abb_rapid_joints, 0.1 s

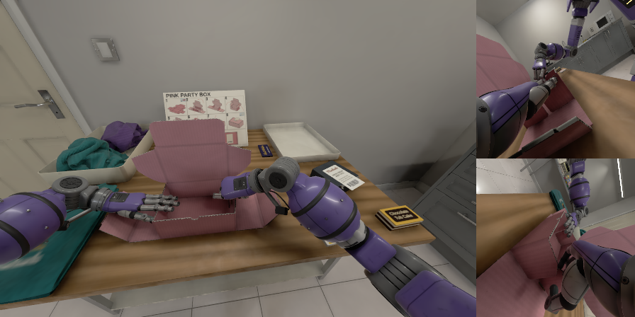R joints 65 29 -36 108 57 -65 -54, 544 -36 49, 51 7 -86, 1 100 9, 22, tips 17 21 106, 17 72 108, 6 43 75, -10 40 65. L joints 83 50 -61 64 133 -79 -95, 512 221 8, -5 -41 -91, 1 91 -41, 31, tips 56 -104 75, 27 -146 94, 4 -153 102, -18 -145 97. Torso joints 369. Base. Camera 188 -12 464, 80 -11 -58, -13 -99 0
T_ROB_R: MoveAbsJ [64.8,29.2,-36.4,107.5,57.3,-65.1,-53.7], vmax, fine, tool0;
T_ROB_R: g_MoveTo 21.6;
T_ROB_R: Set_thumb [16.6,21.1,106.3];
T_ROB_R: Set_index [16.6,72.0,107.5];
T_ROB_R: Set_middle [5.8,43.4,75.3];
T_ROB_R: Set_ring [-9.7,40.1,65.2];
T_ROB_L: MoveAbsJ [83.1,50.2,-61.3,63.7,132.8,-78.7,-94.6], vmax, fine, tool0;
T_ROB_L: g_MoveTo 30.9;
T_ROB_L: Set_thumb [56.1,-103.6,74.6];
T_ROB_L: Set_index [26.9,-145.8,93.8];
T_ROB_L: Set_middle [4.3,-153.3,102.1];
T_ROB_L: Set_ring [-18.3,-145.3,97.3];
Set_torso [368.6];
Set_base [0.0,0.0,0.0];

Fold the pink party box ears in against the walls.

T_ROB_R: MoveAbsJ [65.1,28.7,-36.7,105.7,57.6,-64.9,-54.6], vmax, fine, tool0;
T_ROB_R: g_MoveTo 21.8;
T_ROB_R: Set_thumb [16.4,21.0,106.3];
T_ROB_R: Set_index [17.2,71.7,108.1];
T_ROB_R: Set_middle [6.0,45.1,81.3];
T_ROB_R: Set_ring [-9.7,40.4,65.2];
T_ROB_L: MoveAbsJ [83.2,49.3,-62.5,62.6,130.6,-77.9,-94.1], vmax, fine, tool0;
T_ROB_L: g_MoveTo 15.3;
T_ROB_L: Set_thumb [55.9,-104.1,74.9];
T_ROB_L: Set_index [24.4,-132.4,108.1];
T_ROB_L: Set_middle [4.3,-152.6,102.8];
T_ROB_L: Set_ring [-18.4,-143.7,99.0];
Set_base [0.1,0.1,0.0];
